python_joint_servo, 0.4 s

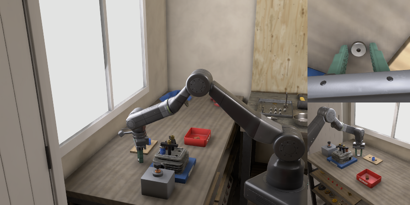R joints -39 63 52 0 65 -28, 618 373 13, 0 0 -100, 93 -38 1, 37. Torso joints 438. Base. Camera -633 1105 785, 79 -52 -31, -56 -83 -4
arm.servo_j([-0.688, 1.103, 0.908, -0.006, 1.128, -0.493])
arm.gripper.move(0.037)
torso.move(0.438)
base.move(0.000, 0.000, 0.000)

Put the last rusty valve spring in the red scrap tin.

arm.servo_j([-0.690, 1.064, 0.922, -0.006, 1.152, -0.492])
